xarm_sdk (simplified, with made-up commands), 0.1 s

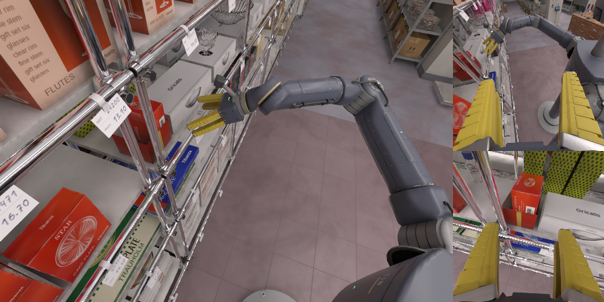R 711 -63 162, 71 51 -48, 59 -81 0, 100. L 290 295 333, 22 -89 -40, -97 -25 3, 110. Camera 281 255 635, 43 -47 -77, -69 -72 5
right.set_servo_cartesian([711.0, -62.5, 161.6, 179.7, -61.2, 36.1])
right.set_gripper_position(773)
left.set_servo_cartesian([289.8, 294.6, 333.5, 175.1, -66.4, -70.9])
left.set_gripper_position(849)

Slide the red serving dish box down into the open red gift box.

right.set_servo_cartesian([698.6, -71.3, 163.6, 179.8, -58.2, 37.2])
right.set_gripper_position(840)
left.set_servo_cartesian([290.0, 294.6, 333.4, 175.2, -66.3, -70.9])
